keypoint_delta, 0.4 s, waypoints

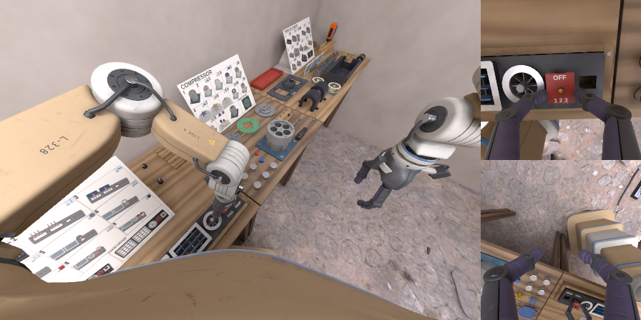R 322 397 183, 0 100 0, -28 0 -96, 50, tips 0 -34 146, 0 33 146. L -57 577 202, -10 99 7, 63 0 78, 34, tips 0 25 146, 0 -25 146. Base. Camera 647, 0 81 58, 100 0 0

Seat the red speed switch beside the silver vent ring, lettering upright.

R501500501500501502499500493t500500500i500500500 L502505496487499495505500517t500484495i500524492 B500500500
